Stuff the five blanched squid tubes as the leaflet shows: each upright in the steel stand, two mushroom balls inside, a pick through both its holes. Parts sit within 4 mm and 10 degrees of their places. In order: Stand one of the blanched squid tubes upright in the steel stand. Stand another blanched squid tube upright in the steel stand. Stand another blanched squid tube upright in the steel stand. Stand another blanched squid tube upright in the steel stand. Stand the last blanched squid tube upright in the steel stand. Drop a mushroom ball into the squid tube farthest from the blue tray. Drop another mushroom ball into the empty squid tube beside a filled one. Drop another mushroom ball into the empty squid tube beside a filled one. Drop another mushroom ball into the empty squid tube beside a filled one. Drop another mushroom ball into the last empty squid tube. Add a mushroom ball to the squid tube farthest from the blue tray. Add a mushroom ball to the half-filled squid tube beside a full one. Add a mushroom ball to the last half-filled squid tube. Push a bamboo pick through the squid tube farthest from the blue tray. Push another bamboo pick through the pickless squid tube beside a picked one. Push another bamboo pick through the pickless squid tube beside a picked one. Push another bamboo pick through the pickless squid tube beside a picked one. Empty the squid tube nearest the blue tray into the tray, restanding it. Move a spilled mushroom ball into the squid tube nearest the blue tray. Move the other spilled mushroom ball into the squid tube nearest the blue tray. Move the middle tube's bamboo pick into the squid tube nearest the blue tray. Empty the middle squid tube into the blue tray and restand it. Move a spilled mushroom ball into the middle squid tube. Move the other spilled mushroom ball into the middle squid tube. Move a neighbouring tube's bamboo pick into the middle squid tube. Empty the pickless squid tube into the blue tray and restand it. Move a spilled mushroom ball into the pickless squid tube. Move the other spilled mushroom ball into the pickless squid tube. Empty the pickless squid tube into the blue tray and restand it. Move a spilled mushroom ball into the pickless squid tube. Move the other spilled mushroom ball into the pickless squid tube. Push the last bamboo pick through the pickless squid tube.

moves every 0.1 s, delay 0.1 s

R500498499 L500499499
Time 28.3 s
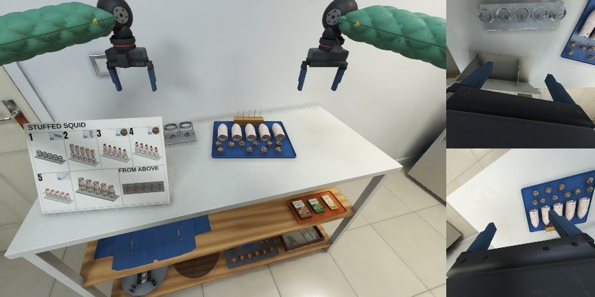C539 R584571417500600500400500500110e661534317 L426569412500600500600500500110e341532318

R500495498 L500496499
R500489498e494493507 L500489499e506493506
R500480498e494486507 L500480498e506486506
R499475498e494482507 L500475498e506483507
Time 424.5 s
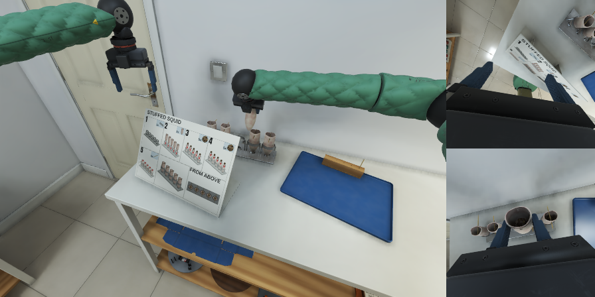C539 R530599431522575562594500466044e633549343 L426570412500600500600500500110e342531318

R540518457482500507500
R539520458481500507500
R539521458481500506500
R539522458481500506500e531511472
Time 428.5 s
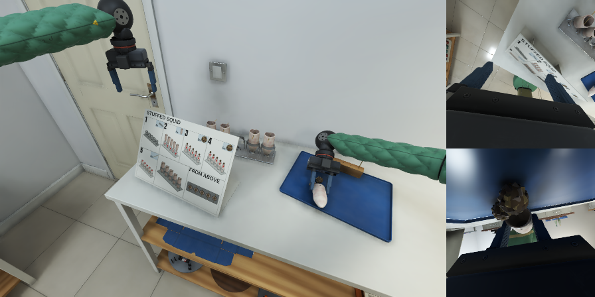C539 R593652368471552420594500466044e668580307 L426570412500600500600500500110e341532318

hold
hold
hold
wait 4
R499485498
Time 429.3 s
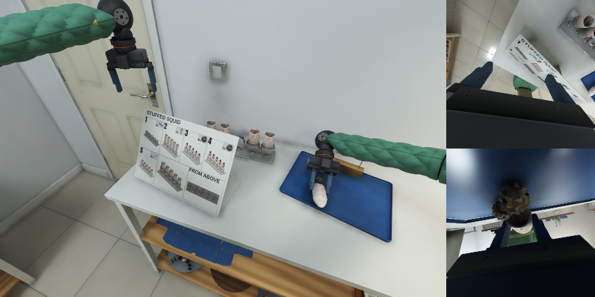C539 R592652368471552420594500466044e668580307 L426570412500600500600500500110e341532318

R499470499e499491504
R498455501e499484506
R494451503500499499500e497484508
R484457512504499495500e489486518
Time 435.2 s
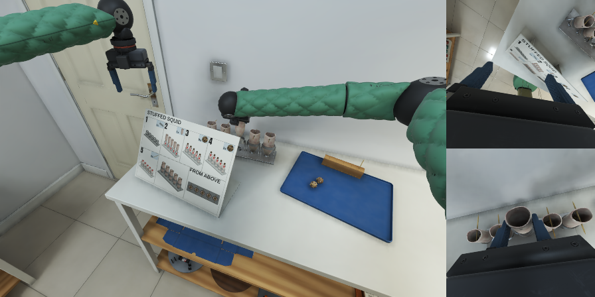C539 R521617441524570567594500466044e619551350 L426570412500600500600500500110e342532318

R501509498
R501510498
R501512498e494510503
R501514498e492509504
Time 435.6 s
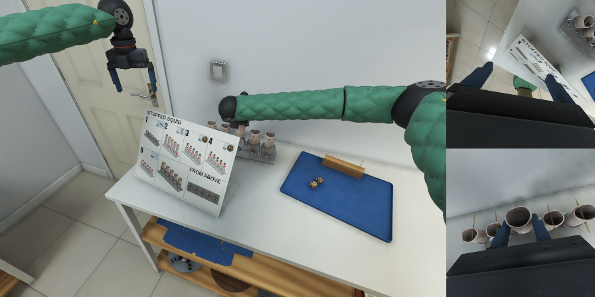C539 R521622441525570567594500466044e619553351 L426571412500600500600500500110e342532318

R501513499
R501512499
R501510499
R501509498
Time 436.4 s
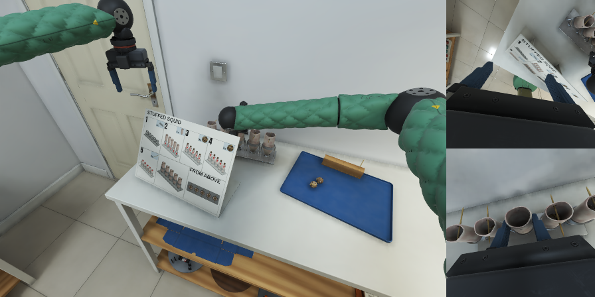C539 R521631441525570567594500466044e618558351 L426570412500600500600500500110e342532318

hold
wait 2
R501502499
R501506499
R501507499
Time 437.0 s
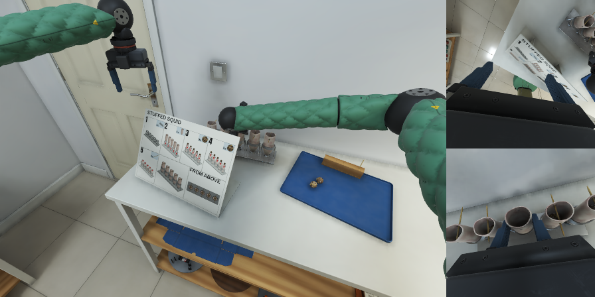C539 R521631441524570567594500466044e618559351 L426570412500600500600500500110e342532318

R501506499
R501503498
R501501498
hold
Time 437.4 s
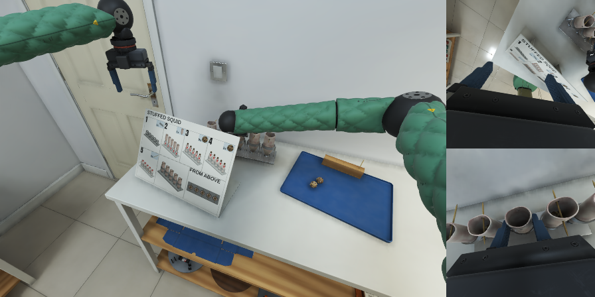C539 R521635441525570567594500466044e617560351 L426570412500600500600500500110e342532318

R501499499501500500513
hold
R501499499500500500500
R501498499
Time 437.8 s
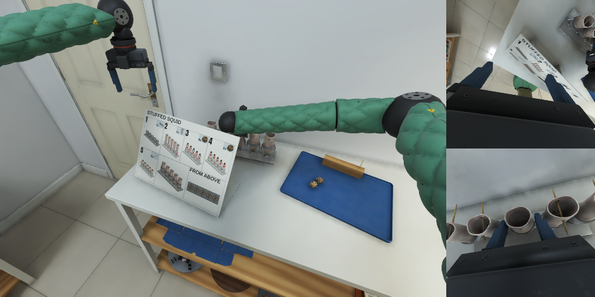C539 R521635441525569568594500466057e617561351 L426570412500600500600500500110e342532318

R501496499
R500485497
R500472496
R503459494e502482500
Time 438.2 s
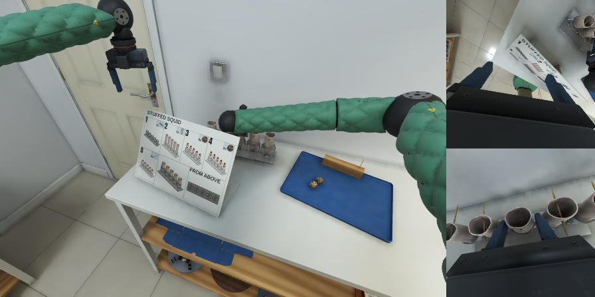C539 R521635441525569568594500466057e618560351 L426570412500600500600500500110e342532318

R508456490499500500497e507479496 Le506501507
R523470483494500503500e521487489 Le506503507
R538491476489501505500e534499482
R544502475484501506500e537502479
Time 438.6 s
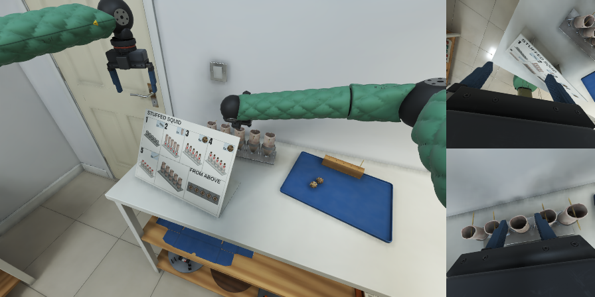C539 R524618436524572565594500466054e624551348 L426571412500600500600500500110e342531318

R540506475482500507500
R537506476481500507500
R535506476481501507500
R535508475480501508497
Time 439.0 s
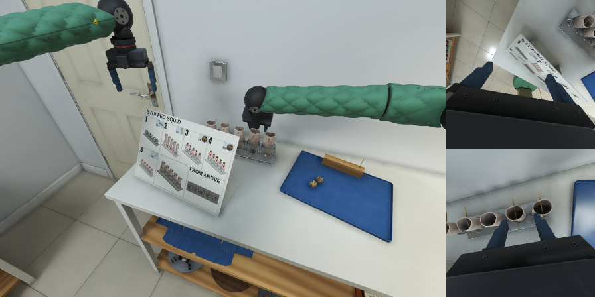C539 R540620426516587546594501466054e640551338 L426570412500600500600500500110e342531318

R536508475480501508500
R536509476481501507500
R536510476481501507500e518509485
R535511475481500507500e516509486
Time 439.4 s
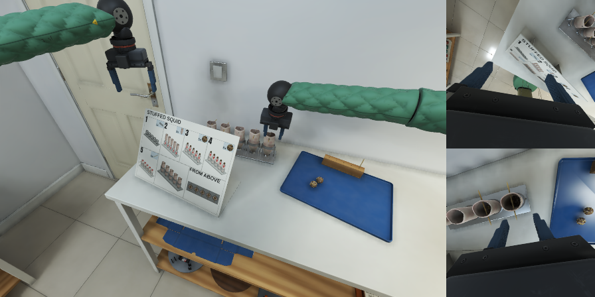C539 R555623417507598520593501464051e652554329 L426570412500600500600500500110e342531318

R534510476481500508497e514511486
R533512476481501508500e512513488 Le506499507
R534511476481501507500
R532513476481500507500
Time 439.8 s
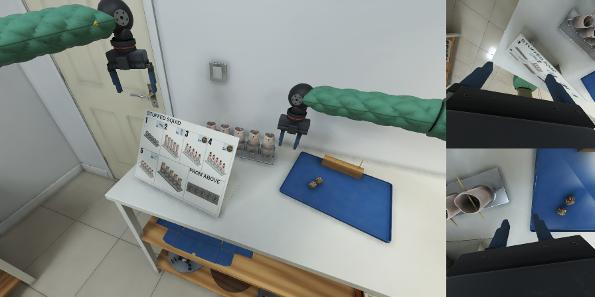C539 R567629408497600496593501464048e660558320 L426571412500600500600500500110e341531318

R533512477481501507500
R531514477481501507500
R532514477481501507497
R532515477481500507500e502513496
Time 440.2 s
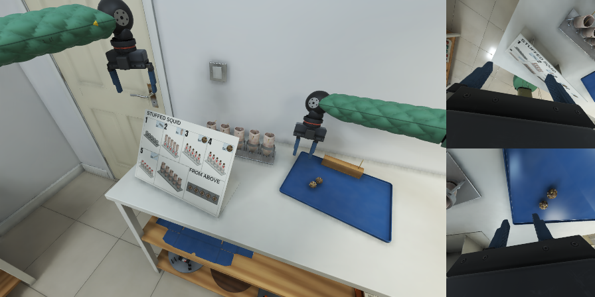C539 R583635397485593467592501462048e665563314 L426571412500600500600500500110e341531318

R532515478483500507500e501511498
R532518479487500505500
R529519482491500503500
R518518488495500501500
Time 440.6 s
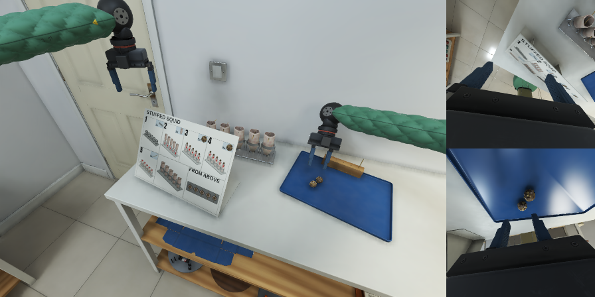C539 R596642388476580446592501461045e669566309 L426570412500600500600500500110e341531318

R506514495
R499506498
R499501499
hold
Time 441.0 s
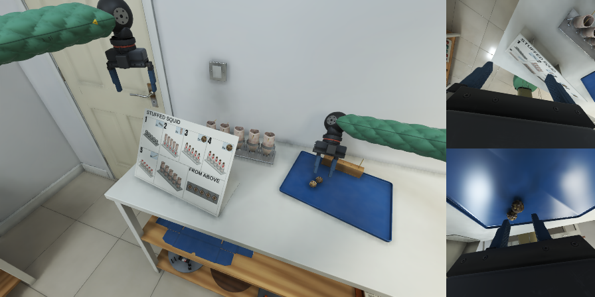C539 R601648386475578442592500461045e669570308 L426570412500600500600500500110e341531318

hold
hold
hold
R498499499
hold
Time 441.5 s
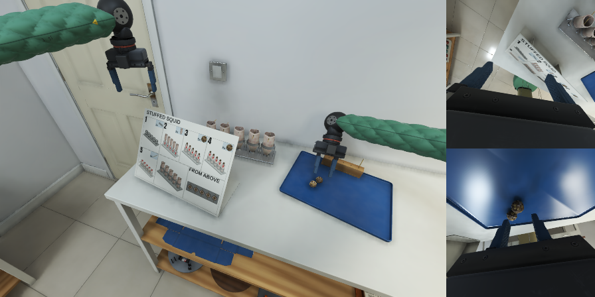C539 R601648386476578442592500461045e670570308 L426570412500600500600500500110e341531318

R498498499
hold
hold
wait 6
R499506499500500500497
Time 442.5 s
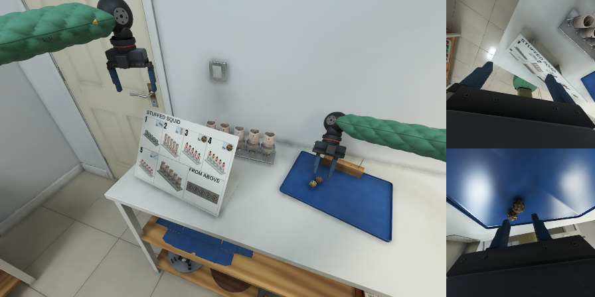C539 R601648386476578442592500461045e669570308 L426570412500600500600500500110e341531318

R499513498
R500515498
R500513499500500500497
R500510499e492504509
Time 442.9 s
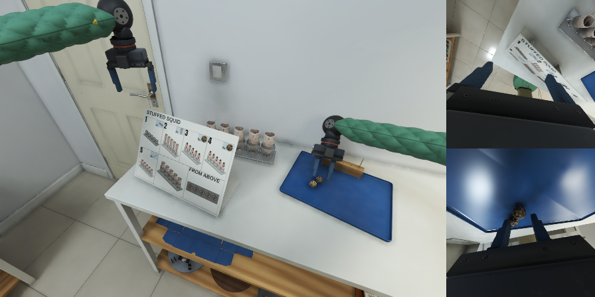C539 R601652386476578442592500462042e669572309 L426570412500600500600500500110e341531318

R499508499500500500497
R499503499
R499502498
hold
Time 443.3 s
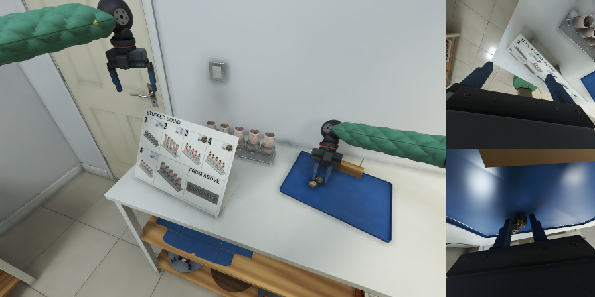C539 R601658385476577441592500462036e668573309 L426570412500600500600500500110e341531318

R499498499501500500497
hold
R500498499500500500497
hold
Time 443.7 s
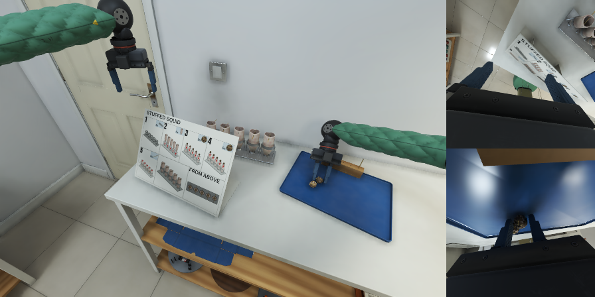C539 R601658385476578442592500462033e668573309 L426570412500600500600500500110e341531318

R499499499500500500497
hold
R499498499500500500497
hold
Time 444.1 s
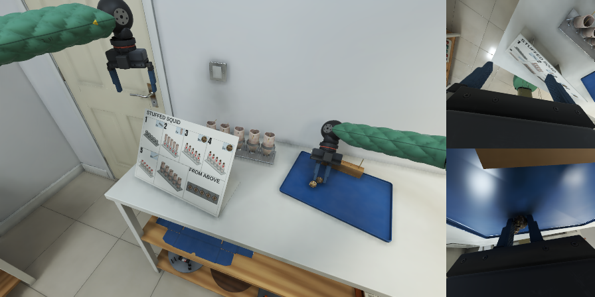C539 R601658385476578442592500462027e668573309 L426570412500600500600500500110e341531318

hold
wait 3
R500494499
R500491499501500499500
R500489499504500498500
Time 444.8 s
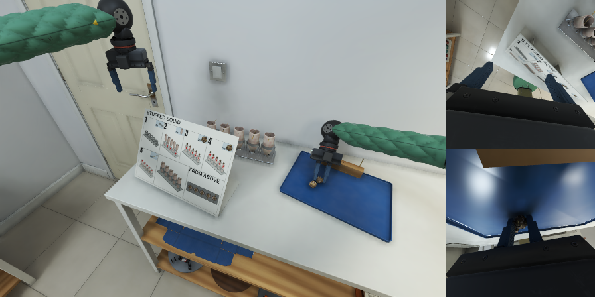C539 R601657385476577442592500462025e668573309 L426570412500600500600500500110e341531318

R500489498507500497500
R501492498510500496500
R502496498513500495500
R502499499515500495500
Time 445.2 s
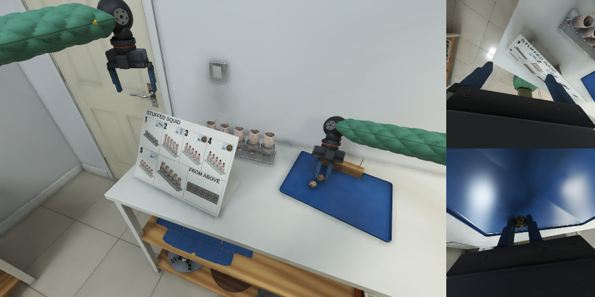C539 R601654385479583449592500462025e671570306 L426570412500600500600500500110e341531318

R503499499515500494500
R502499499516500493500e506493492
R502498499516500493500
R502498499516500494500
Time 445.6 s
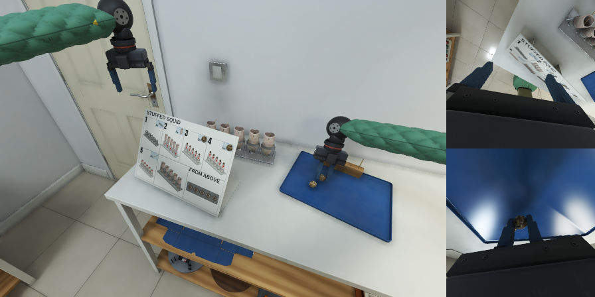C539 R602654385487594469592500462025e676567299 L426570412500600500600500500110e341531318

R503499499516500494500
R503499498516500494500
R503499498516500494500
R502498499516500494500
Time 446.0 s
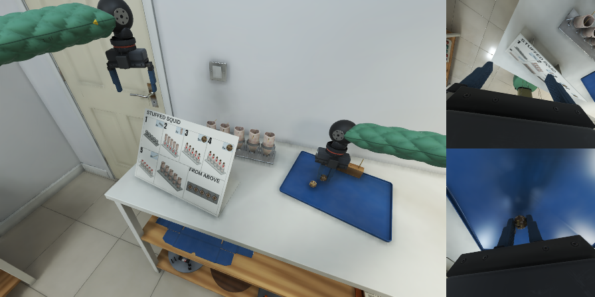C539 R604654386494599488592501462025e680565292 L426570412500600500600500500110e341531318

R502498499516500494500
R502498499516500493500
R503498498516500493500
R502498499516500494500
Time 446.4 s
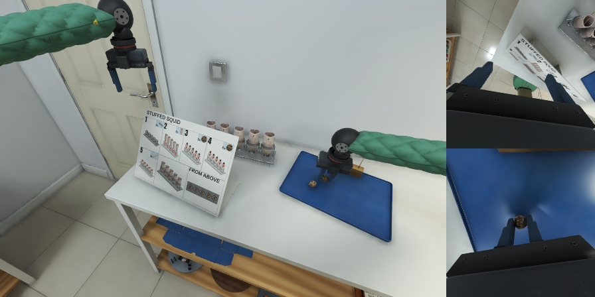C539 R605654385505599515593501462025e683565285 L426570412500600500600500500110e341531319

R502498499516500494500e502501495
R502499499516500494500
R502498499516500494500
R503499498516500493500
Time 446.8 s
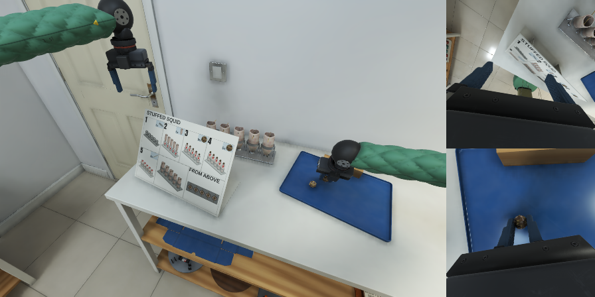C539 R606654386513592537593502462025e686566280 L426570413500600500600500500110e341531319

R502499498515500493500
R501502498514500494500
R501503499513500496500
R501504499510500497500
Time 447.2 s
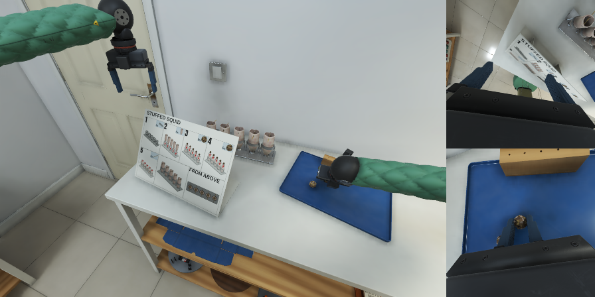C539 R607655385521580555593501463025e687568277 L426570413500600500600500500110e341531319

R500504499506500498500
R499504499
R500503499501500499500
hold
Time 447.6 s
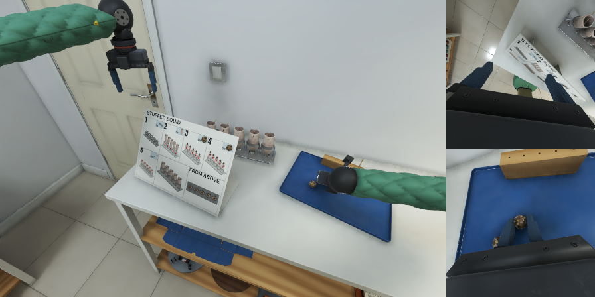C539 R608657385524574563593502463025e687571276 L426570413500600500600500500110e341531319

R499500499
hold
hold
hold
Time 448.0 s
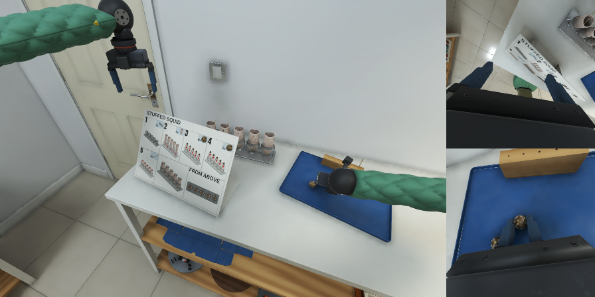C539 R608658385524573563593502463025e687571277 L426570413500600500600500500110e341531319

R499498499500500500515
hold
hold
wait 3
R498493495
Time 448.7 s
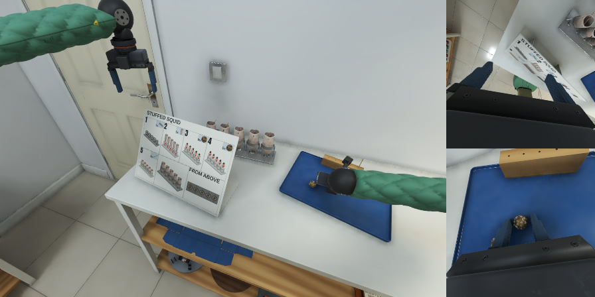C539 R608658385524574563593502463040e687571277 L426570413500600500600500500110e341531319

R495484488
R495478486497502501500
R498479490493505504500
R499483496490508507500
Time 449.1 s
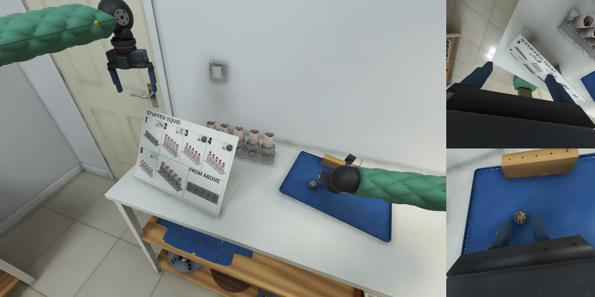C539 R607652381524576561592502461040e688569274 L426570413500600500600500500110e341531319

R500489500488509509500
R500492501487510509500e495494515
R500493500486510509500e494492517
R500492500486510509503e494495516
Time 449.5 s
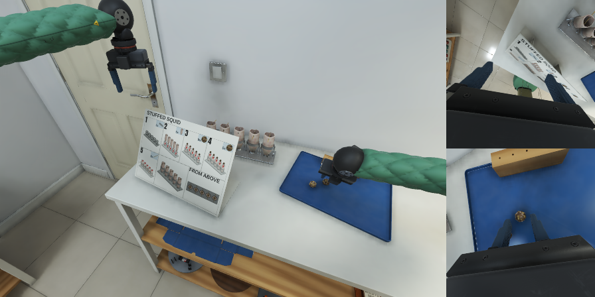C539 R607648381521587544586505448040e687566276 L426570413500600500600500500110e341531319

R500491500487510509500e494497515
R500493500487510509500
R499492501487510509500
R499491501486510509500
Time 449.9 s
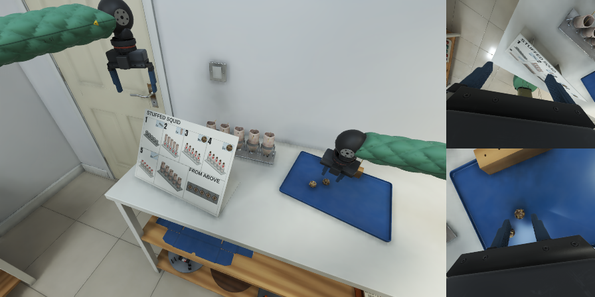C539 R607645382513596523576505435043e686564280 L426570413500600500600500500110e341531319

R499492501487510509500
R500495502488509509500
R501499505490507507500
R501505505494504504500
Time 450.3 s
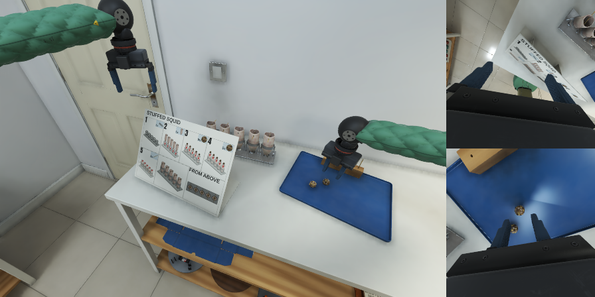C539 R607643383502600504566501425043e685563283 L426570413500600500600500500110e341531319

R500508502
R500507499
R500502499500500500500
hold
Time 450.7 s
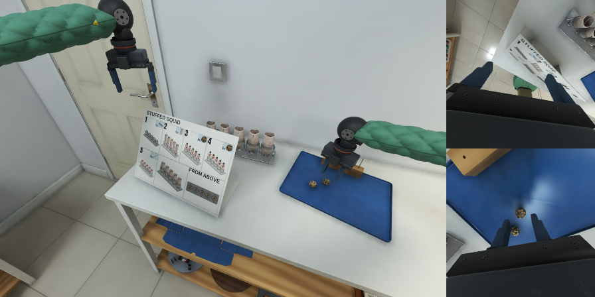C539 R608647384500600500565500424043e683565285 L426570412500600500600500500110e341531318

hold
R499499499
hold
hold
hold
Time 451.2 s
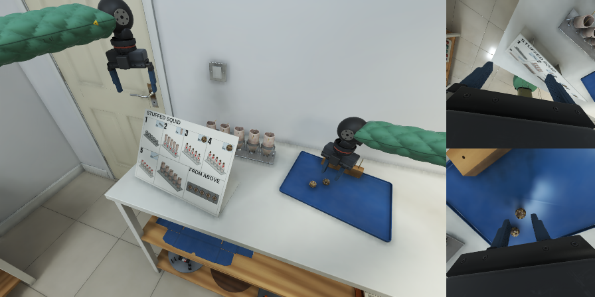C539 R608647384500600500565500424043e683565285 L426570412500600500600500500110e341531319

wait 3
R498509499500500500497
R498519498500500500496
R498523498
R498520499500500500497e494507511
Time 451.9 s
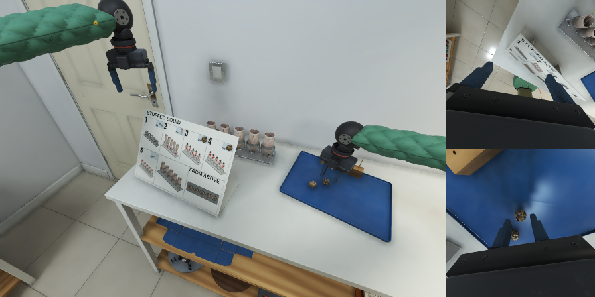C539 R608652384500600500565500424039e683566286 L426570412500600500600500500110e341531319

R499512499e495503510
R500504499501500500497
hold
R499498499
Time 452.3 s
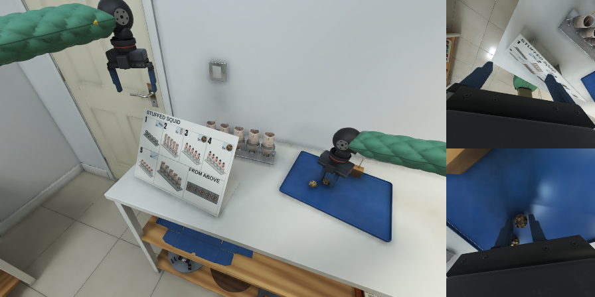C539 R607657384500600500565500424033e682567287 L426570412500600500600500500110e341531318

hold
R499498499500500500497
R499498499500500500496
hold
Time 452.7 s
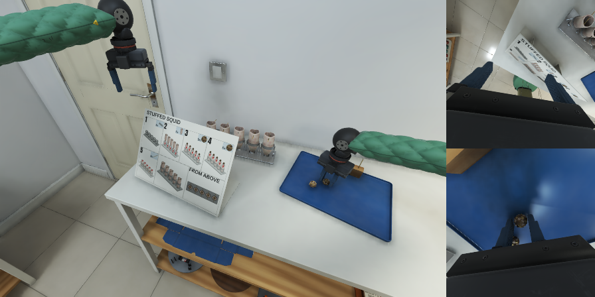C539 R607657384500600500565500424030e682567287 L426570412500600500600500500110e341531319

R500498499500500500497
hold
hold
R499500499
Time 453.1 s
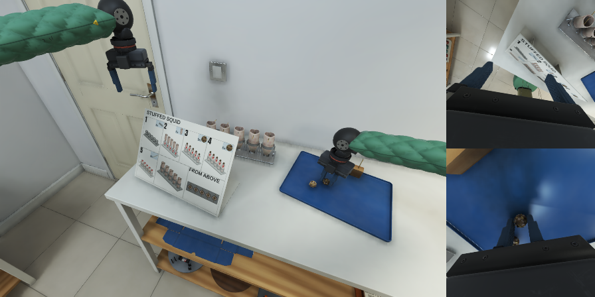C539 R607657384499600500565500424027e682567287 L426570412500600500600500500110e341531319

R499502499
R499503499
hold
R499502499500500499496
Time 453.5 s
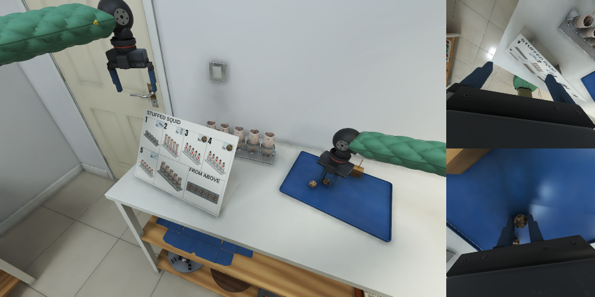C539 R607658384500600500565500424027e682568287 L426570413500600500600500500110e341531319

R499501499500500499509
R499500499500500500500
R499500499500500501497
hold
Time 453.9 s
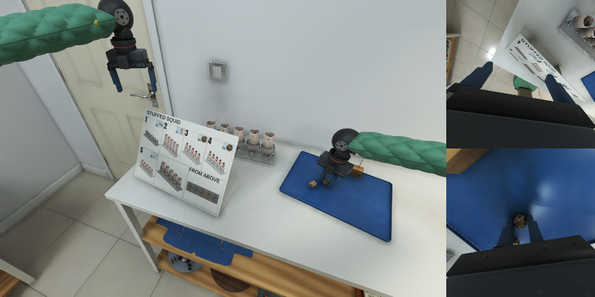C539 R607658384500600500565500424027e682568288 L426570413500600500600500500110e341531319

hold
R499500499500500500509
R499500499500500500497
R499500499500500500496
R500499499500500500509
hold
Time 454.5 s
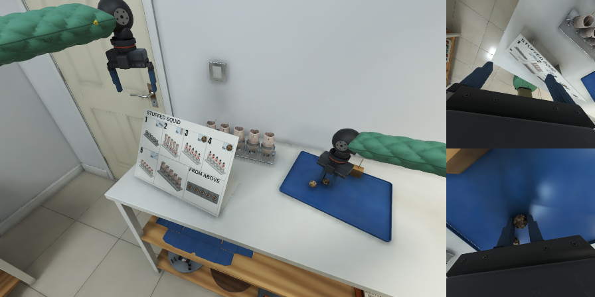C539 R607658384500600500565500424027e682568288 L426570413500600500600500500110e341531319

R499499499500500499497
R499499498500500499509
hold
R500493499
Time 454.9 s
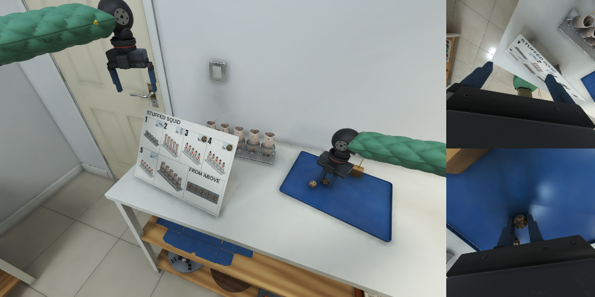C539 R607658384500600500565500424026e682568288 L426570412500600500600500500110e341531319

R500481499
R496467501
R489458505500501500500
R478458512500504500500e489492523
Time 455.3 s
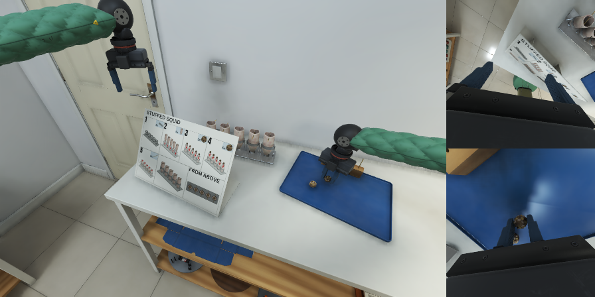C539 R607654384500600500565500424027e683566287 L426570412500600500600500500110e341531318

R467467519500508500500e482493535
R459472526500512500500e475495545
R457475527500515500500
R457476527500517500500
